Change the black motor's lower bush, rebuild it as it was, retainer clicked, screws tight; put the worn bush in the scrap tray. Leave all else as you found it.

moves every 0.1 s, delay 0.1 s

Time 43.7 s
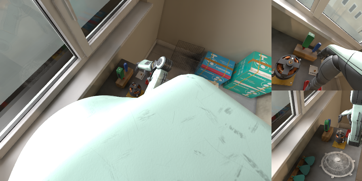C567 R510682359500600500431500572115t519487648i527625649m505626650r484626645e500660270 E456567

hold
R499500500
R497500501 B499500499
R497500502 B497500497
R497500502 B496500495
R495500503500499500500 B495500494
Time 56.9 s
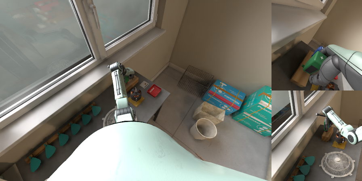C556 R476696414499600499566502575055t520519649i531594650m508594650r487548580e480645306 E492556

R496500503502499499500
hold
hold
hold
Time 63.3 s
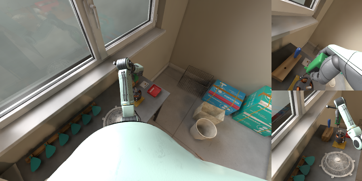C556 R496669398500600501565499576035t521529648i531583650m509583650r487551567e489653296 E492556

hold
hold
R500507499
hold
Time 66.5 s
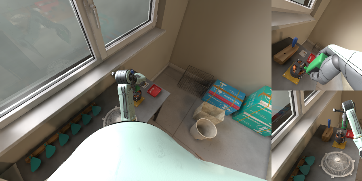C556 R498666369500600500565500576035t521528648i531583650m509583650r487551567e491662275 E492556

hold
R499498499
hold
hold
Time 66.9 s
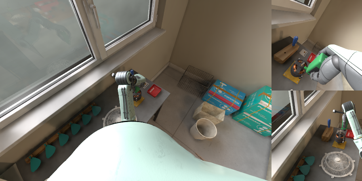C556 R498666368500600500565500576035t521528648i531583650m509583650r487551567e491662276 E492556

Rt503538487m499480492
hold
hold
R500500501
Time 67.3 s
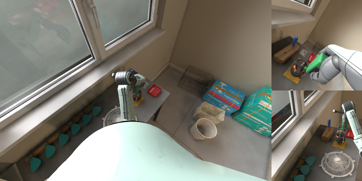C556 R498666368500600500565500576035t521528649i532583650m509583650r487551567e491662275 E492556

R501501501
R501503501
R500505500
R500506499
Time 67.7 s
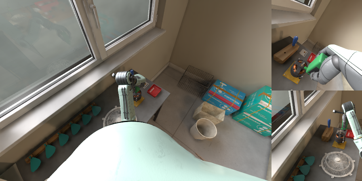C556 R498668369500600500565500576035t520528649i532583650m509583650r487551567e491662275 E492556

R500505499
R500502500
R500501500
hold
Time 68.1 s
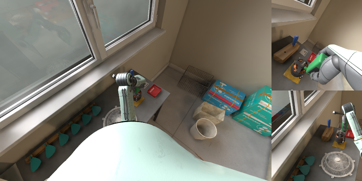C556 R498669369500600500565500576035t520528649i532583650m509583650r487551567e491663274 E492556

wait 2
R500502500
R500504500
R500505500
hold
R500506500
hold
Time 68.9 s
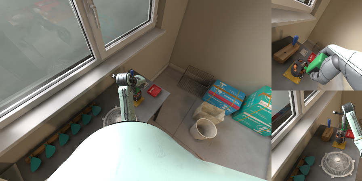C556 R498669369500600501565500576035t520528649i532582650m509583650r487551567e491663274 E492556

hold
hold
hold
R500506500
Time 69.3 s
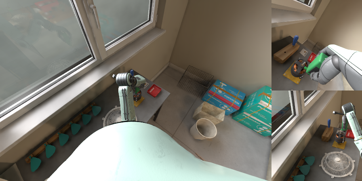C556 R498669369500600501565500576035t520528648i531582650m509583650r487551567e491663274 E492556

hold
hold
hold
hold
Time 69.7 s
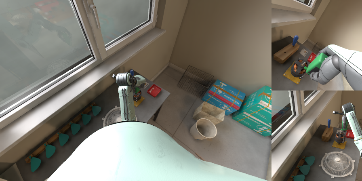C556 R498669369500600501565500576035t520528648i532583650m509583650r487551567e491663275 E492556

hold
hold
hold
R500507500
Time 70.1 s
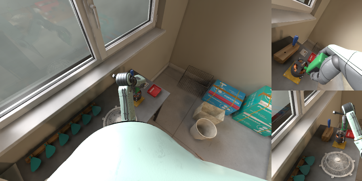C556 R498669370500600501565500576035t520528648i531582650m509583650r487551567e491663275 E492556

R500507500
R500506500
hold
R500507500
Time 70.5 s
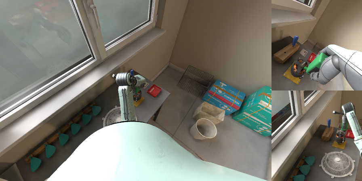C556 R498669369500600501565500576035t520528648i531582650m509583650r487551567e491663275 E492556

hold
R500507500
hold
hold
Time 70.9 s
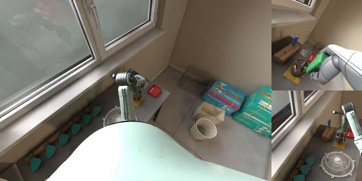C556 R498669369500600501565499576035t520528648i531582650m509583650r487551567e491663275 E492556

hold
R500506500
hold
hold
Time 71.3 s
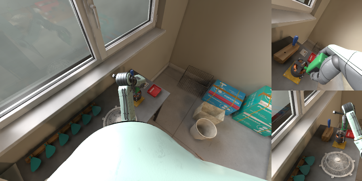C556 R498669369500600501565500576035t520528648i531582650m509583650r487551567e491663275 E492556

R500507500
hold
hold
R500493500
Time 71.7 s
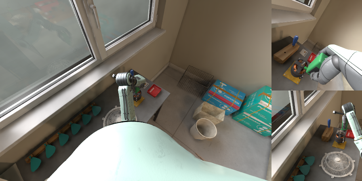C556 R498669369500600501565499576035t520528648i531582650m509583650r487551567e491663275 E492556

R500480501
R497468507500496500500
R494465512500491500500
R492478516500486500500
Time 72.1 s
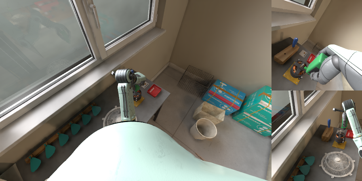C556 R497659371500600500562500578035t520528649i531582650m509583650r487551567e490659283 E492556

R491494520500484501500
R490504522500483501500
R490507522501482501500
R489507521501482501500
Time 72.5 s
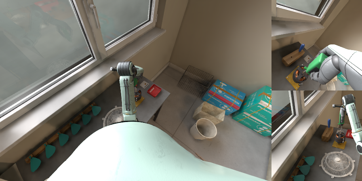C556 R493657379499600499541501591035t520528649i531582650m509583650r487551567e491658287 E492556

R490506521501483501500
R490507521501483501500
R490508521501483501500
R490507522502483501500
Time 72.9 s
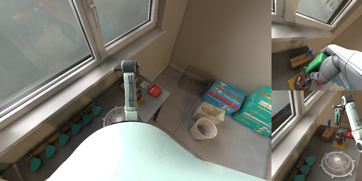C556 R488661389499600499515501599035t520528649i532582650m509583650r487551567e493656292 E492556

R490507522502483501500
R489507521501483501500
R489507521501482501500
R490507521501482501500
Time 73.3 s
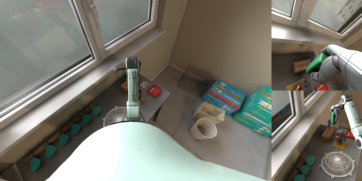C556 R483664398498600499489500599035t520528649i532582650m509583650r487551567e494652298 E492556

R490507521501483501500
R489506522501483501500
R489507522501483501500
R490510521501483501500
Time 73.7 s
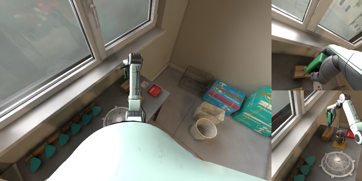C556 R479668408498600499463500593035t520528649i531582650m509583650r487551567e495647306 E492556

R491514519501484501500
R494518514501489501500
R496519508501494501500
R498512503501497500500
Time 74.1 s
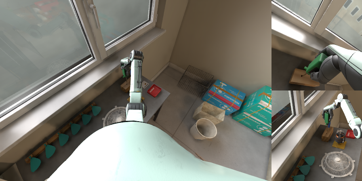C556 R475675415498600499445500583035t520528649i531582650m509583650r487551567e496643311 E492556

hold
hold
hold
hold
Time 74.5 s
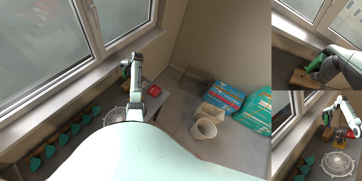C556 R475677416498600500443499582035t520528649i531582650m509583650r487551567e496643311 E492556

R499501500
R499503500
R499505499
R500506499
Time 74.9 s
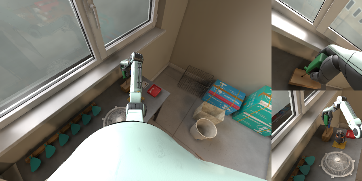C556 R475679416498600500443499582035t520528649i531582650m509583650r487551567e496643311 E492556

R500506499
R500507500
R500512500
R500518499
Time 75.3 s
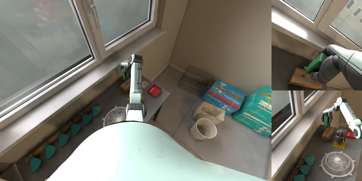C556 R475682416497600500443499582035t520528649i531582650m509583650r487551567e496643310 E492556

R500525498
R500535498
R499538500
R500519503
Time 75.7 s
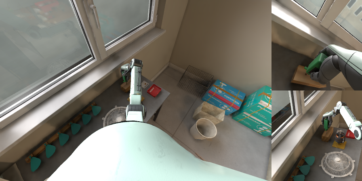C556 R475694415498600499443499582035t520528649i531582650m509583650r487551567e496645308 E492556

R501506499
hold
R500499499
hold
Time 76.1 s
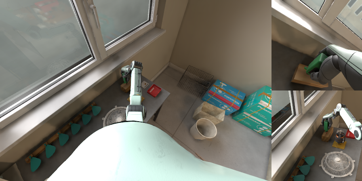C556 R475695416498600500443499582035t520528649i531582650m509583650r487551567e496645309 E492556

hold
hold
R500500499t502530491i498485496m499486495
Rt501511498i499495499m499495499
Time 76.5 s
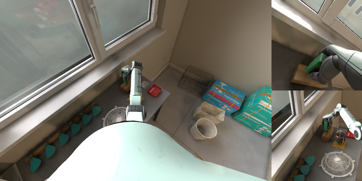C556 R475696416498600500443499582035t520528649i531582650m509583650r487551567e496645308 E492556

Rt500499500i500501500m500501500
hold
Ri500501500
Rt500500499m500501500
Rt500498500i500503500m500503500
Rt500494500i500507500m500507500r500499504
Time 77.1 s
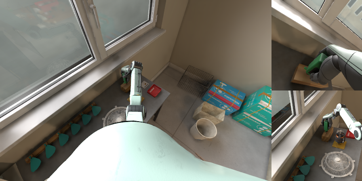C556 R475696416498600500443499582041t520525648i531584650m509585650r487551567e496645308 E492556

Rt499494500i500508500m500507500r500497507
Rt499496500i499505500m499504500r500498509
Rt499500500i499501500r500499507
Rt500501500r500500505
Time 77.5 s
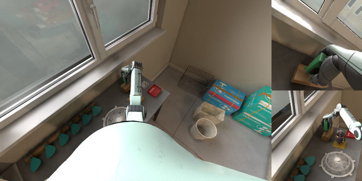C556 R475696416498600500443499582053t520519649i531592650m508592650r487549575e496645308 E492556

R500497500
R500484500r500500502
R500469500
R500459500
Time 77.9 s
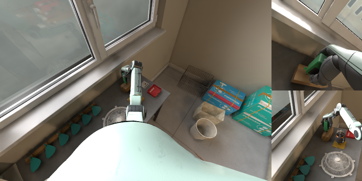C556 R475691416498600500443499582052t520520649i531592650m508592650r487549579e496645309 E492556

R500456500
R500462500
R500473500
R500486500
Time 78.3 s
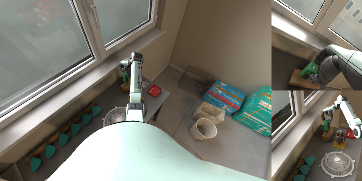C556 R475674416498600500443499582052t520520649i531592650m508592650r487549580e496642312 E492556

hold
R500500500
hold
R501500498t500499500i500502500m500502500
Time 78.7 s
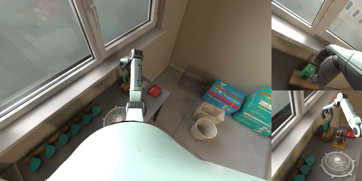C556 R475672416498600500443499582052t520520649i531592650m508592650r487549580e496642312 E492556

R507499489500498500500t500495500i500505500m500505500
R513498480500495500500t500492500i500508500m500508500
R517497475500494500500t500489500i500510500m500510500
R518498473500494500500t500489500i500511500m500511500
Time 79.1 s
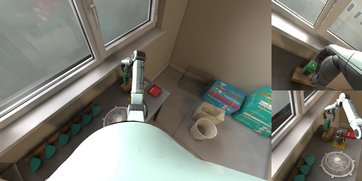C556 R480671409498600500439499579068t519513649i531600650m508600650r487549580e499645308 E492556

R518498473499494499500t500488500i500511500m500511500
R518498473499494499500t500489500i500511500m500511500
R517499473499494499500t500489500i500511500m500511500
R518499473499494499500t500489500i500510500m500511500
